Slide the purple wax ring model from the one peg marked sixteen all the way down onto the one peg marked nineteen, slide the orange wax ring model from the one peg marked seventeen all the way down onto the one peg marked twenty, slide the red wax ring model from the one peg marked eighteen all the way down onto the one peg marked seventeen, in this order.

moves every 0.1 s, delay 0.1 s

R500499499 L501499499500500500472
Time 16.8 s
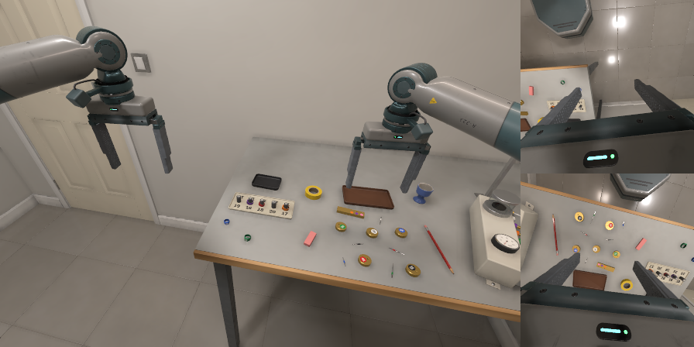C535 R578602379500600500401500514128e626551311 L428586380500600500401500514128e370531318

L503501500500501500500
L507504502500504500500
L516509508500508500500
L527516514501513500500
L539524522501519500500
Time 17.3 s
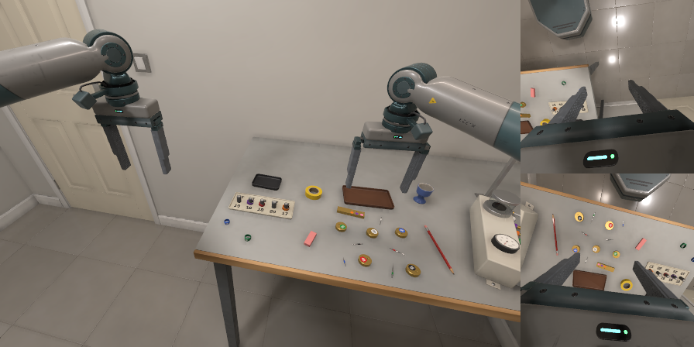C535 R578602379500600500401500514128e626551311 L433589382500600500402500521100e373532321

L549531528501525499500
L555535531501528499500
L559537533501530499500e552516537
L560538533502530499500e556517536
L560539533502530499500e559520534
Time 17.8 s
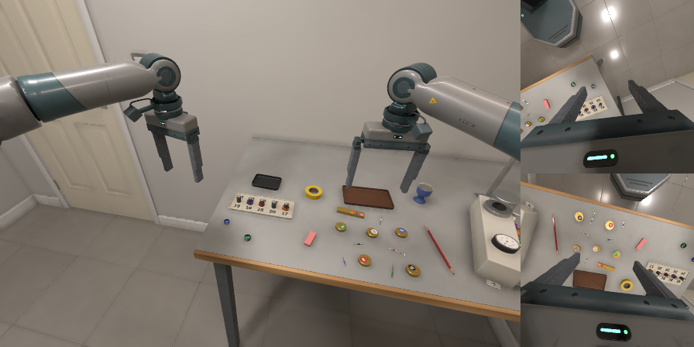C535 R578602379500600500401500514128e626551311 L451601393501600500415501552100e387537332

L560539534502530499500e563523532
L560540534502531499500e566524529
L559541534502531499500
L558542533502531499500
L554543531502530499500
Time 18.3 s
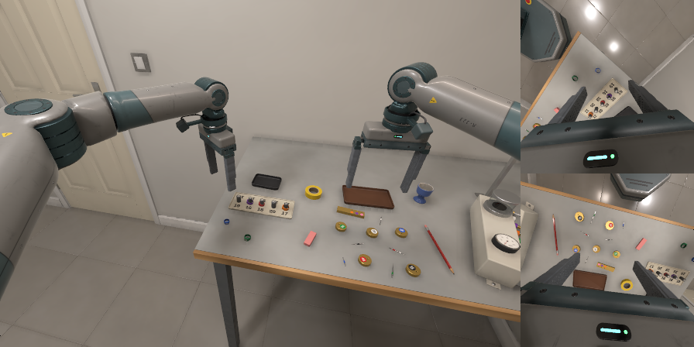C535 R578602379500600500401500514128e626550310 L477619408503600499448502585100e417547346

L550543528503528499500
L541540523503524499500
L531533517502519499500
L520525512502514500500
L512517507502509500500
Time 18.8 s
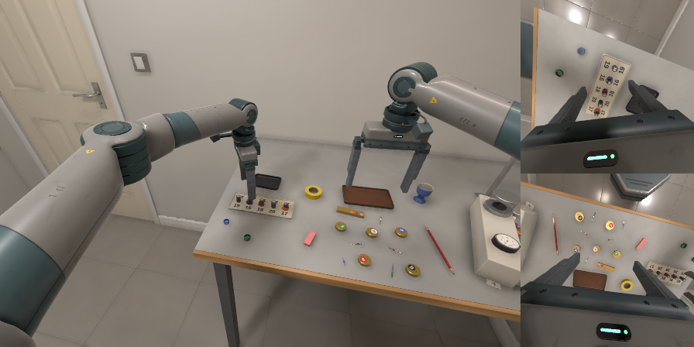C535 R578602379500600500401500514128e626550310 L493634417504600500477501597100e439558349

L506511503502505500500
L502505501
hold
hold
hold
hold
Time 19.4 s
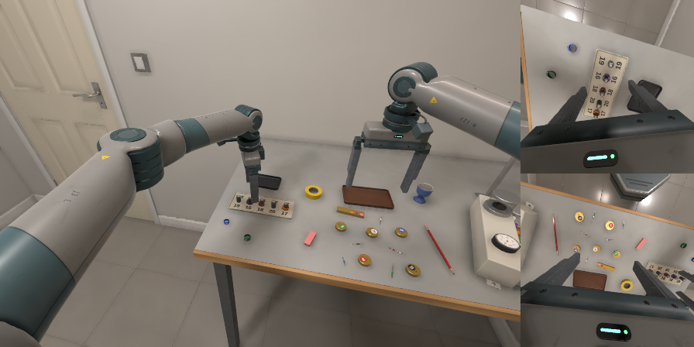C535 R578602379500600500401500514128e626550310 L495637419503600501482500598100e441560349

hold
L499498498
L498497497
hold
hold
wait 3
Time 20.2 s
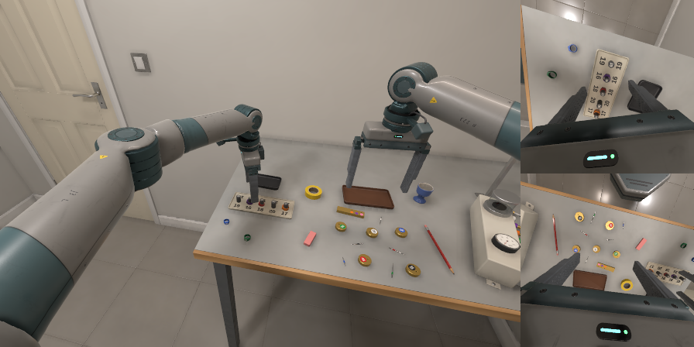C535 R578602379500600500401500514128e626550310 L495637418503600501482500598100e441560349

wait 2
L498503498500500500460
L496508498500500500460
L494517497500500499460
L493523498500499499473
L494526498e506515500
L496524498
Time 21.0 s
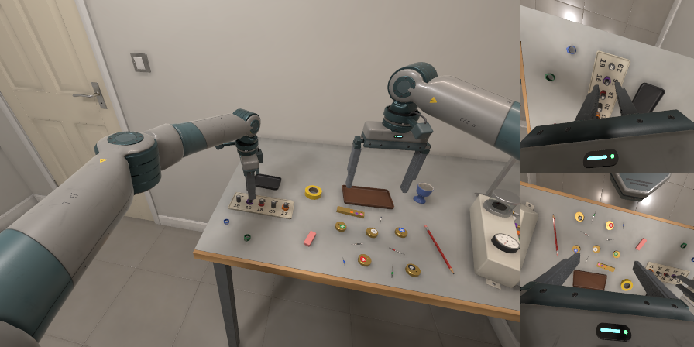C535 R578602379500600500401500514128e626550310 L493643418504600501481500598034e440564349

L498519498500500500500
L499514498
L499509498
hold
L500502498
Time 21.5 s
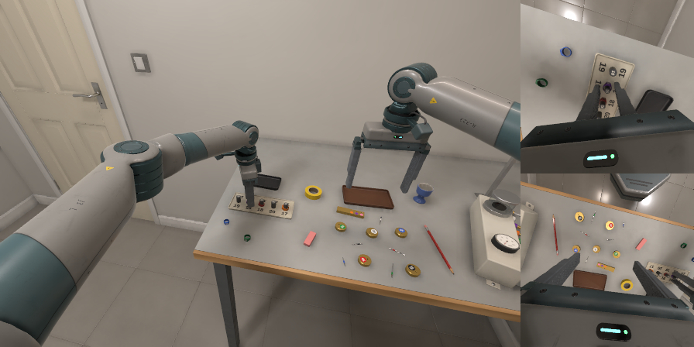C535 R578602379500600500401500514128e626551310 L493650418504600501481500598034e440567349

L500500498
L500499498500500500485
hold
hold
L499499499
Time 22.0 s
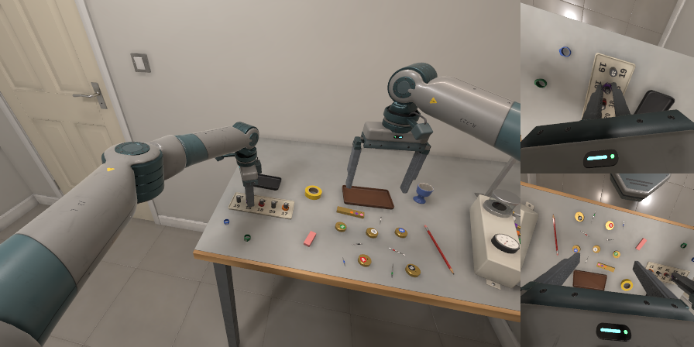C535 R578602379500600500401500514128e626551310 L493650418504600500481500598022e441567349

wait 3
L499494498
L499488498
L499480498
L498475499
L495474499500500499500
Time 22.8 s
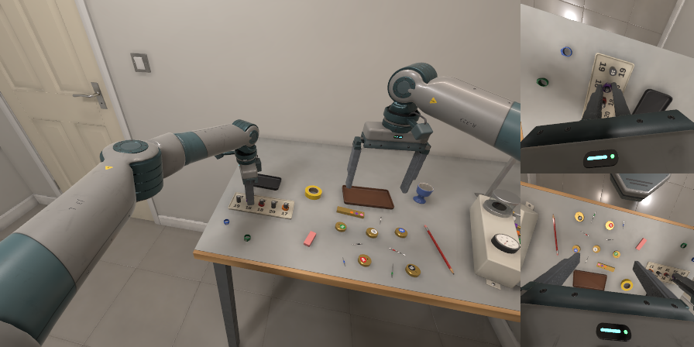C535 R578602379500600500401500514128e626551310 L493647418504600501481500598022e440564349

L489476501501500497500
L480483503501500494500
L472490505502500492500
L472499505501500492500e473504497
L478505503
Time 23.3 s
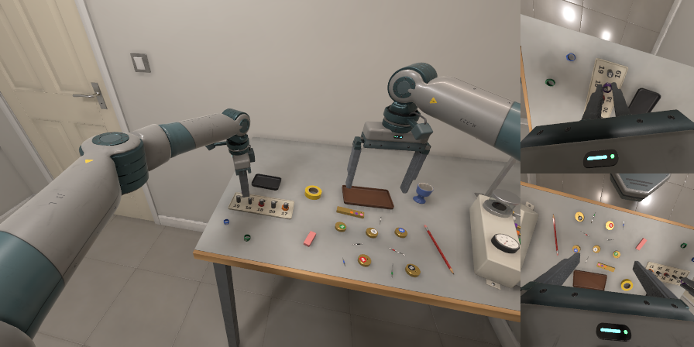C535 R578602379500600500401500514128e626551310 L488640419509600502481500598022e432562349

L487507501
L494507500
L498505499
hold
hold
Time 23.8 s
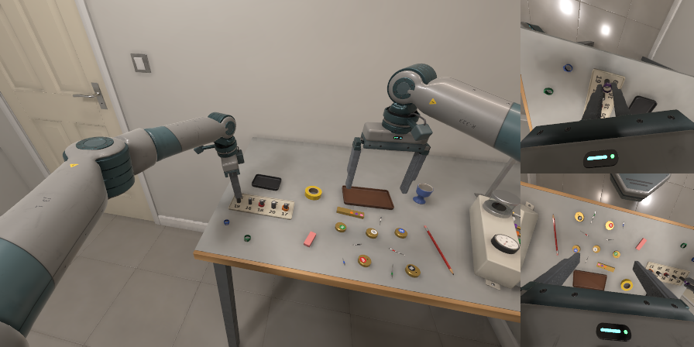C535 R578602379500600500401500514128e626551310 L482643420514599502481501598022e426564348

hold
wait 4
L499499498501500500500
L499501498
L499502499
L500505499
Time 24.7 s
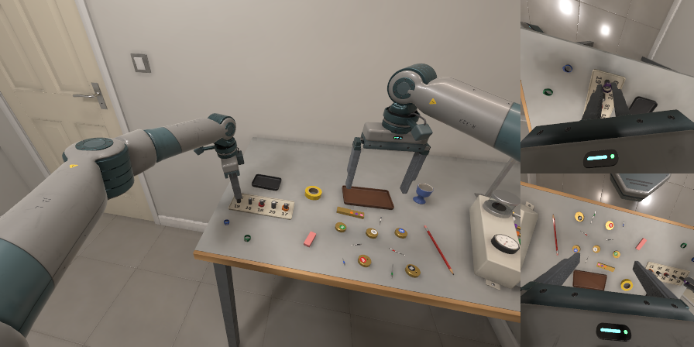C535 R578602379500600500401500514128e626551310 L482643420513599503481500598022e426564348

L500507499
L500510498
L500512499
L500513499
L499512499
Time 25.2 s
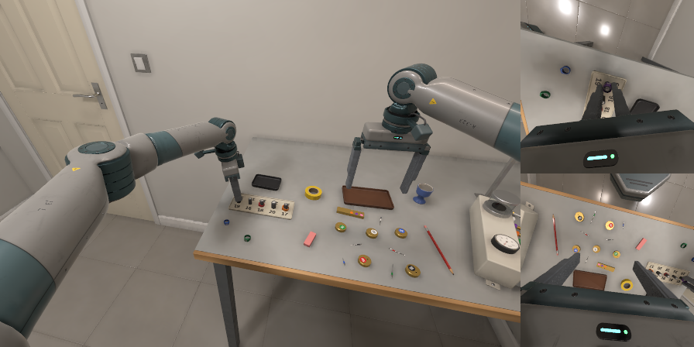C535 R578602379500600500401500514128e626551310 L482647420513599503481500598022e427567348

L499509498
hold
hold
hold
hold
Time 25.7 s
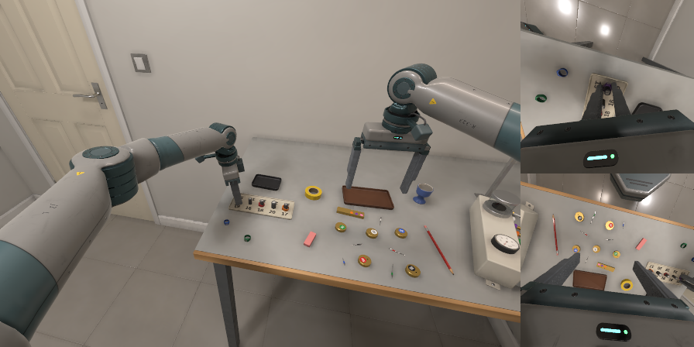C535 R578602379500600500401500514128e626551310 L482651420513599503481500598022e427568347

L500499499500500500513
hold
hold
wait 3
L499494498
L499488498
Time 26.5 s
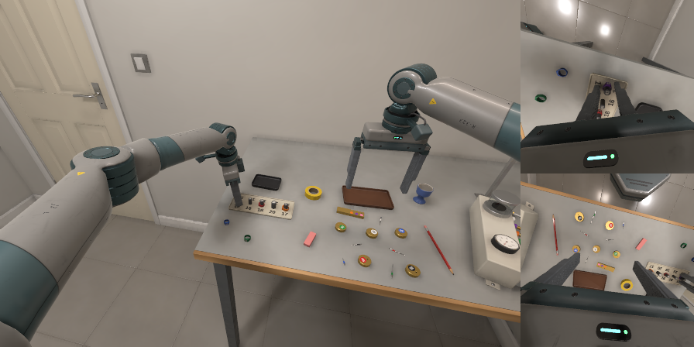C535 R578602379500600500401500514128e626551310 L482650420513599503481500598035e427568348

L500478498
L502470498
L510470496e508483503
L522474493500500501500
L536483490499501502500
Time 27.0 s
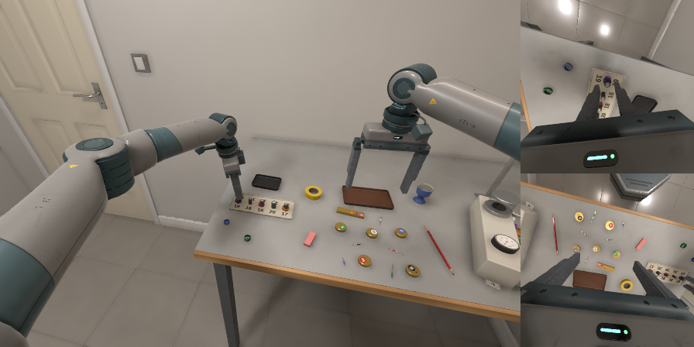C535 R578602379500600500401500514128e626551310 L484642420514599503481500598035e426564348

L547490487499501503500
L554496486499501504500
L557498485500501504500
L558499484500501504500
L557499484499501504500e563501497
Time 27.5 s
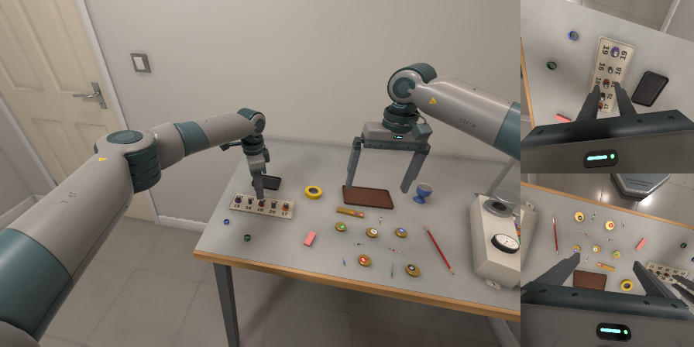C535 R578602379500600500401500514128e626551310 L503638415509600502482500598035e440561349

L553500485499501504500e563501494
L545501488e559502494
L533506490500501502500
L520510493
L509511496
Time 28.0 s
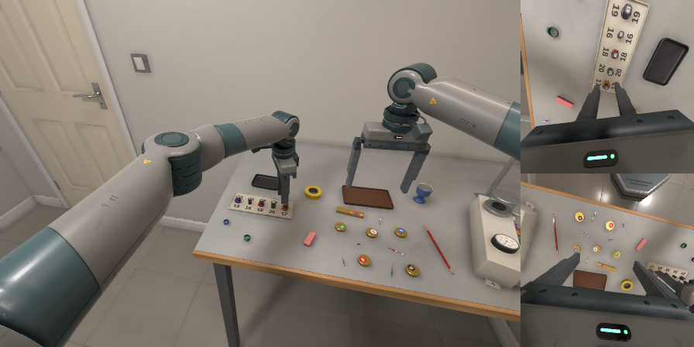C535 R578602379500600500401500514128e625551310 L523640411504600500484500599035e462562347

L503508497
L500504498
hold
hold
hold
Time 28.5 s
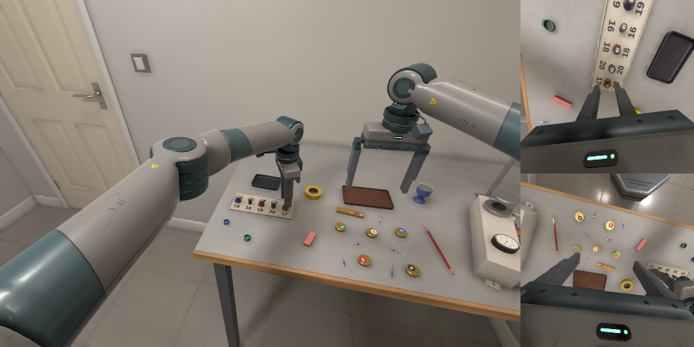C535 R578602379500600500401500514128e626551310 L524643410504600501484500599035e464563347

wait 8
L498503499500499500500
L498508499
L498514498
L498517498500499500500
L498515498
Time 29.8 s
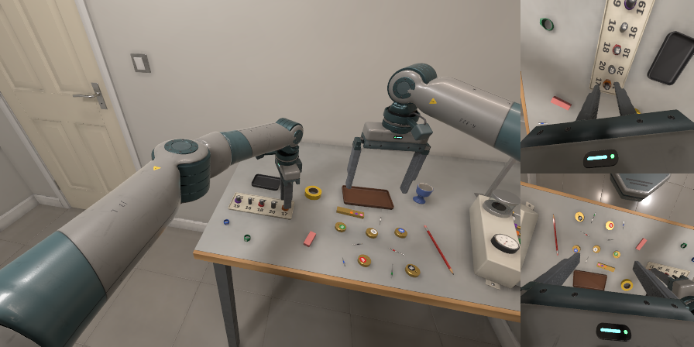C535 R578602379500600500401500514128e626551310 L524646411504600500483500599035e465566346

L499512499
L499507499
L499505498
hold
hold
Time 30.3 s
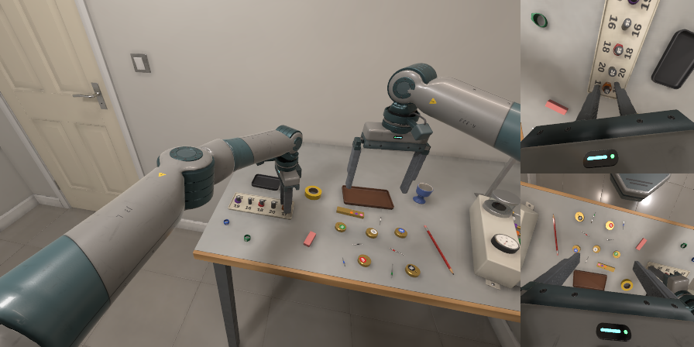C535 R578602379500600500401500514128e626551310 L524650411504600500482500598035e466568346

hold
L498499498501500500486
hold
hold
L499498498500500500500
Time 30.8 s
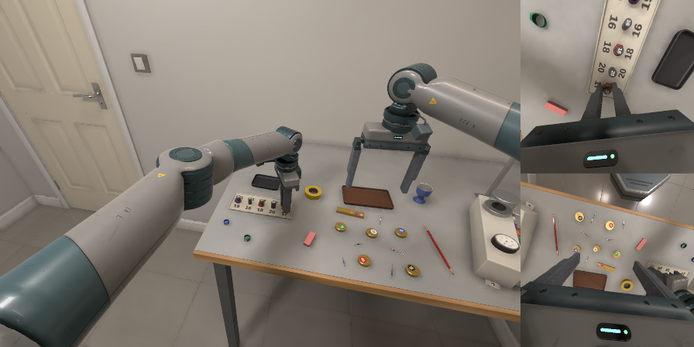C535 R578602379500600500401500514128e626551310 L524651411504600501482500598023e465568346

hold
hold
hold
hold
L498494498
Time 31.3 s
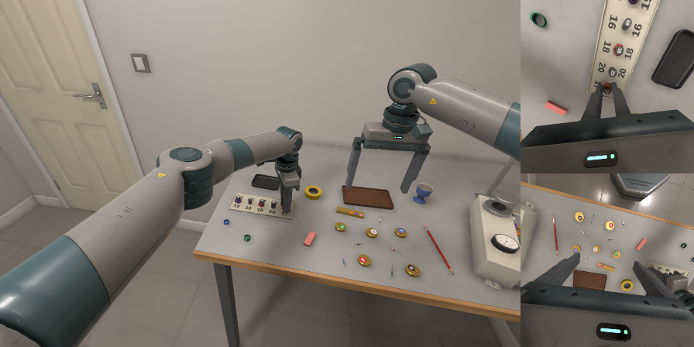C535 R578602379500600500401500514128e626551310 L524651411504600501482500598023e466568346

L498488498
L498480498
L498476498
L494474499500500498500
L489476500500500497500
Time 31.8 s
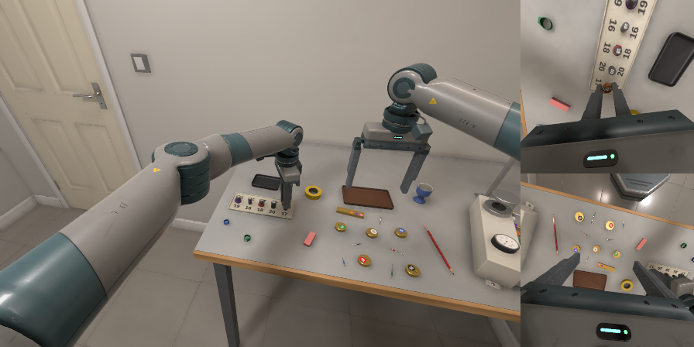C535 R578602379500600500401500514128e626551310 L524644411504600501482500598023e463564347

L478483503501500494500e466490506
L472490504501500492500e456496505
L471498505501500492500
L478505503
L487508501500500497500
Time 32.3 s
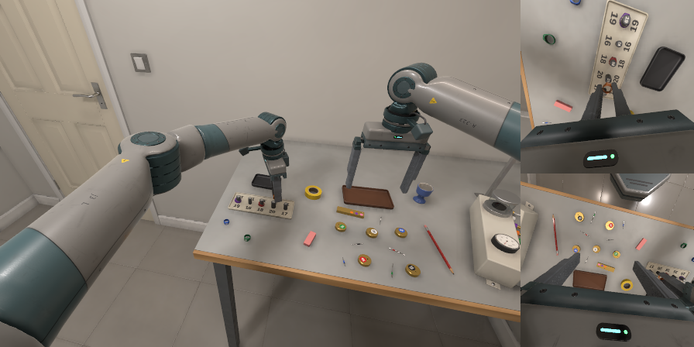C535 R578602379500600500401500514128e626551310 L515640413513599502482500598023e448562349

L494507500
L497504499
hold
hold
hold
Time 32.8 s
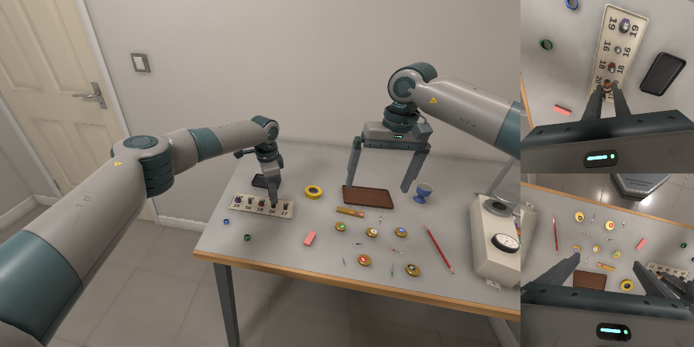C535 R578602379500600500401500514128e626551310 L513642413514599502482500598023e446564349

hold
hold
hold
hold
L500499499
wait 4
